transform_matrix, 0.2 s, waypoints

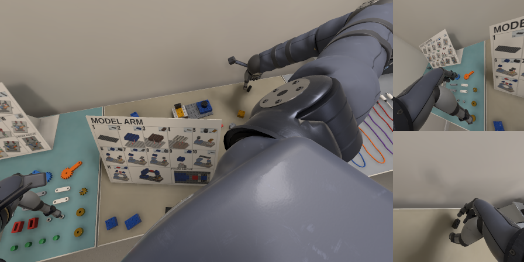R 329 -666 69, 0 0 -100, 35 -94 0, 29, tips 15 16 125, 15 77 125, 6 43 74, -10 40 66, -21 39 59. L 404 177 250, 0 0 -100, -100 0 0, 96, tips 15 12 123, 21 -106 124, 4 -106 125, -13 -107 122, -28 -104 102. Base. Head -46 62. Camera 94 -47 686, 33 -34 -88, -72 -69 0
right matrix: 0.937 0.348 -0.001 0.329 0.348 -0.937 0.003 -0.666 0.000 -0.003 -1.000 0.069; gripper: 0.029; thumb: 0.015 0.016 0.125; index: 0.015 0.077 0.125; middle: 0.006 0.043 0.074; ring: -0.010 0.040 0.066; little: -0.021 0.039 0.059
left matrix: 0.000 -1.000 -0.001 0.404 -1.000 0.000 0.000 0.177 0.000 0.001 -1.000 0.250; gripper: 0.096; thumb: 0.015 0.012 0.123; index: 0.021 -0.106 0.124; middle: 0.004 -0.106 0.125; ring: -0.013 -0.107 0.122; little: -0.028 -0.104 0.102
base: 0.000 0.000 0.000
head: -0.811 1.079

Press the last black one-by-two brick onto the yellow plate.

right matrix: 0.969 0.248 -0.001 0.318 0.248 -0.969 0.003 -0.689 0.000 -0.003 -1.000 0.058; ring: -0.010 0.041 0.066; little: -0.021 0.039 0.060
left matrix: 0.000 -1.000 -0.001 0.404 -1.000 0.000 0.000 0.178 0.000 0.001 -1.000 0.250
